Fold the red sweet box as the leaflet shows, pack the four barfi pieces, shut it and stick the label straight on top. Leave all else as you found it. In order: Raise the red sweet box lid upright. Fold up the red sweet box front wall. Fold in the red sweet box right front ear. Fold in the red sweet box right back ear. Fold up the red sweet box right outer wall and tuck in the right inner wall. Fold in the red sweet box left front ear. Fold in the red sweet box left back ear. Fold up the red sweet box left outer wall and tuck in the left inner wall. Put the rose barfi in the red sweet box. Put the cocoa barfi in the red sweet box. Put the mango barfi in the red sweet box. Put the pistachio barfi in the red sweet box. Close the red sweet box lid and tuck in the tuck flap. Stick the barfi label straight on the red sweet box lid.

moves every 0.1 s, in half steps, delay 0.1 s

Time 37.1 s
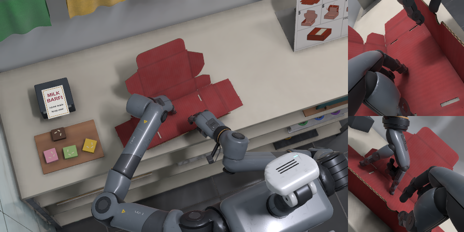C570 R542929396482595524443470577004t515536621i525568625m506544575r487540567e648924365 L512943408493600496418492443069t517513622i529398625m506456575r487460567e469889314

R512498468t501498501 Li499507501
R518518464t500488503 Li499506501
R516544466t499487503
R513550476504498504500 Li499505501
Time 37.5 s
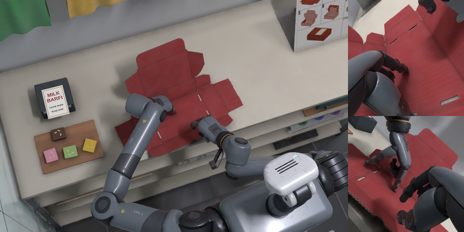C570 R544928391483596523443471577003t517537621i525568625m506544575r487540567e650924361 L512944408494600496418492444070t517513622i529396624m506456575r487460567e469889315

R515538494513496511500t500495501e559482489
R517526508518494516500 Li500504501
R518522512520494518500t500499500 Li500504501
R516520512522494520500
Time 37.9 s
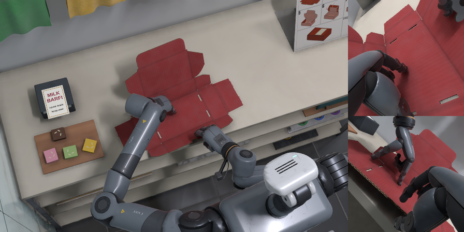C570 R549937387476592531443460572015t517525624i525568625m506544575r487540567e662921358 L511944408493600496418492444070t517513622i529395624m506456575r487460567e469889315

R516520512522494520500 Li500503500
R511520511516494514500
R505514507507496507500 Li500502500
Li500502500
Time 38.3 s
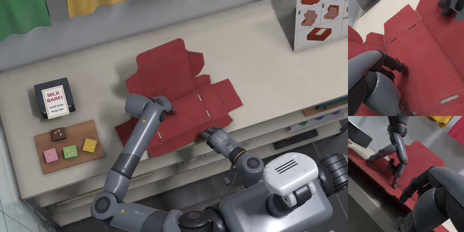C570 R552940388462582544447442562015t517525624i525568625m506544575r487540567e673916355 L511944408493600496418492444071t517513622i529394623m506456575r487460567e469889315

Li500502500
Li500502500
R496502519500496498500t500496500i500504500 Li500502500
R491500541500488500500t500490500i501510500 L495546493i500502500
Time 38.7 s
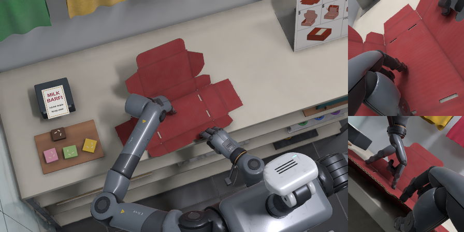C570 R552940388461581545447441561015t517525624i525568625m506544575r487540567e673916355 L511944408493600496418492444071t517513622i529393623m506456575r487460567e469889315

R488494552498486500500t500485500i501514500e505478546 Li500502500
R489490544i501512500e500484538 Li500502500
R490482531
R489478523 Li500501500
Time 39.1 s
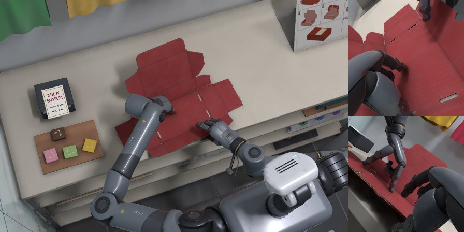C570 R551938396458581541442441557034t517512624i527581625m506544575r487540567e674912363 L511944408493600496418492444071t517513622i529393623m506456575r487460567e469889314

R487474526
R484472532
R480474537
R479480543498500498500
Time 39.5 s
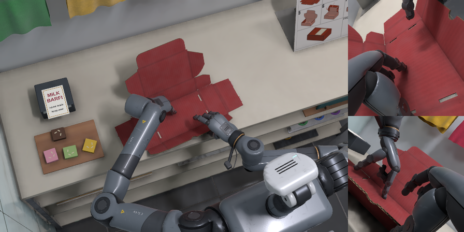C570 R548932400458581541443441557041t517507624i527584625m506544575r487540567e672912367 L511944408493600496418492444072t517513622i529393623m506456575r487460567e469889314

R477488547496500496500
R477496547495500495500t500507500e476492539
R477504547493500491500t500509500
R477514547489500489500t500510500
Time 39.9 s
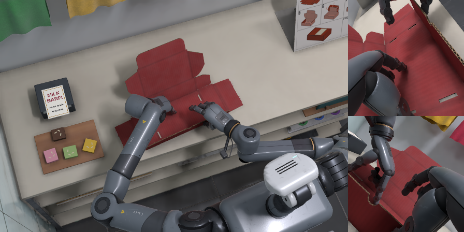C570 R544929408460583539441444558045t517502623i527584625m506544575r487540567e667911374 L511944408493600496418492444072t517513622i529392623m506456575r487460567e469889314

R477518545486500488500t499511500
R481522541486500484500t499512500
R484524534486500484500t499513500
R487520526484500484500t499513500
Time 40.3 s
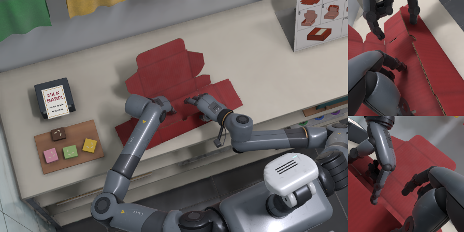C570 R541931415468590531436456563043t517504623i527584625m506544575r487540567e661909382 L511944408493600496418492444072t517513622i529392623m506456575r487460567e469889314

R495512509484500484500
R505500491484500484500t499513500
R513496474484500482500e494484519
R516502466484500482500e496488515
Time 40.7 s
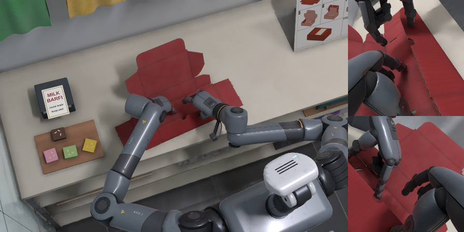C570 R541932414479596520432471568036t516512623i527584625m506544575r487540567e657906387 L511944408493600496418492444072t517513622i529392623m506456575r487460567e469889314

R522514463484496484500t500503500
R530528462486492484500t501500500
R542532479486488484500t501497500 Li500502500
R553526508484484484500t501494500 Li500502500
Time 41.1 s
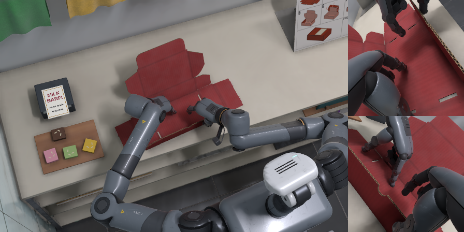C570 R545933406490599510428486568030t516517623i527584625m506544575r487540567e658904389 L511944408493600496418492444072t517513622i529392623m506456575r487460567e469889314

R549516524486486486500t500493500 Li500502500
R524508519493492493500t500494500 Li500502500
hold
R497504506
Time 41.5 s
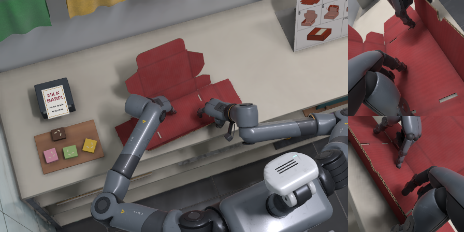C570 R556937406500600501421499562036t517511623i527584625m506544575r487540567e665898389 L511944408493600496418492444072t517513622i529392623m506456575r487460567e469889314

hold
Li500502500
hold
R499506508 Li500502500
hold
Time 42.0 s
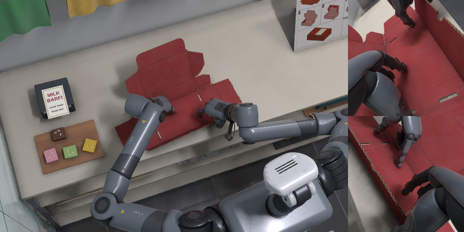C570 R556937406500600501421499561039t517509623i527584625m506544575r487540567e665898389 L511944408493600496418492444072t517513622i529392623m506456575r487460567e469889314

hold
R499506506 Li500502500
Li500502500
R501506510 Li500502500
R530510531498494498500 Li500502500
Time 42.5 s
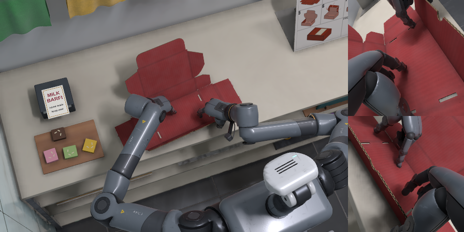C570 R556938406500600501421499561039t517509623i527584625m506544575r487540567e666898389 L511944408493600496418492444072t517513622i529392623m506456575r487460567e469889314

R557514554498490498500 Li500502500
R540506562498492500500e539454503 Li500503500
R501492560
R474486551
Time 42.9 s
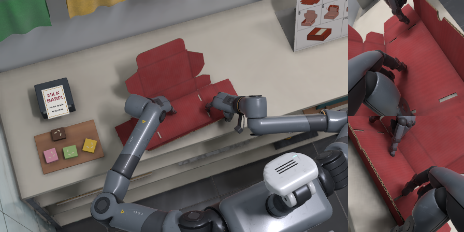C570 R564939413501600500418500557039t517509623i527584625m506544575r487540567e673891389 L511944408493600496418492444072t517513622i529392623m506456575r487460567e469889314

R460486539
R455488529 Li500502500
R452490520 Li500502500
R449496508
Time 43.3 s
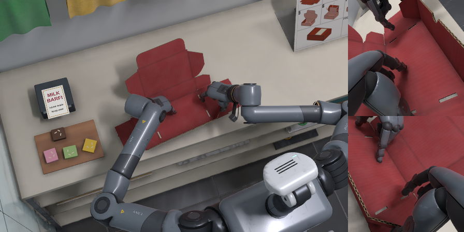C570 R557935422500600500418500557040t517507623i527584625m506544575r487540567e666891394 L511944408493600496418492444072t517513622i529392623m506456575r487460567e469889314

R447504498t500502501
R452510490
R458516483
R465522476t500503500
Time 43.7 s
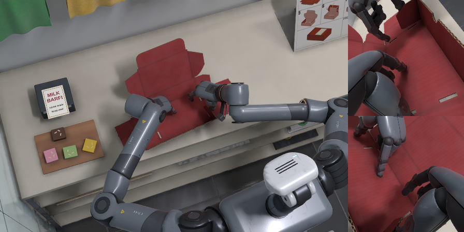C570 R547934421500600500418500557040t516507624i527584625m506544575r487540567e656894397 L511944408493600496418492444072t517513622i529392623m506456575r487460567e469889314

R470522471
R480522468
R489520471t501501500
R496514482
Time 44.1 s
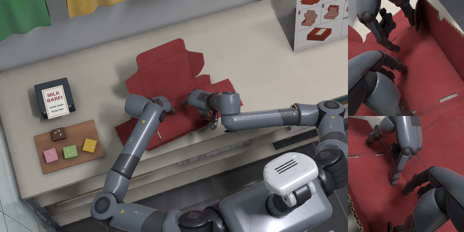C570 R541938413500600500418500557037t516510624i527584625m506544575r487540567e651899396 L511944408493600496418492444072t517513622i529392623m506456575r487460567e469889314

R498506500t502500500
R508492531t502499499
R523476562t502498499e524466517
R544474563
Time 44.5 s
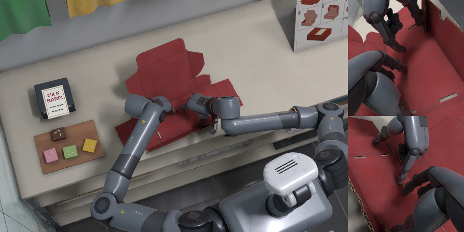C570 R541938413500600500418500557037t517511624i527584625m506544575r487540567e651899396 L511944408493600496418492444072t517513622i529392623m506456575r487460567e469889314

R558478551t499498500
R563476557502500504500
R557470574505500507500
R547478587505500507500 Li500503500
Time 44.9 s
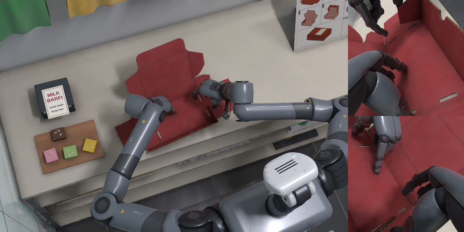C570 R553932424499600501418498557039t517508623i527584625m506544575r487540567e663891396 L511944408493600496418492444072t517513622i529392623m506456575r487460567e469889314

R538490596505500507500
R524506600505500507500
R512524597505500509500
R500558568505500509500
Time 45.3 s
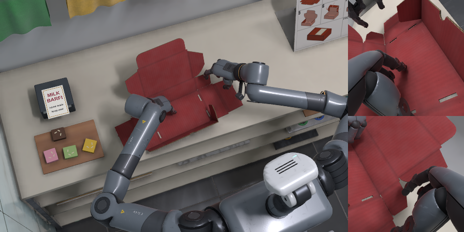C570 R562928443493600505418491556039t517508623i527584625m506544575r487540567e669885396 L511944408493600496418492444072t517513622i529392623m506456575r487460567e469889314

R496586533505502507500
R505562487505502505500
R517516454502500504500
R516484444
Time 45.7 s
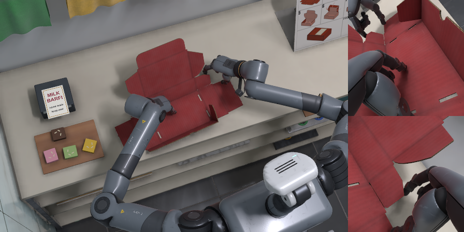C570 R562940450487599509419484556039t517508623i527584625m506544575r487540567e669891393 L511944408494600496418492444072t517513622i529392623m506456575r487460567e469889314

R506478445498500496500i500499500e525486489
R488478451
R473480457495500495500i500499500 Li500502500
R462492464
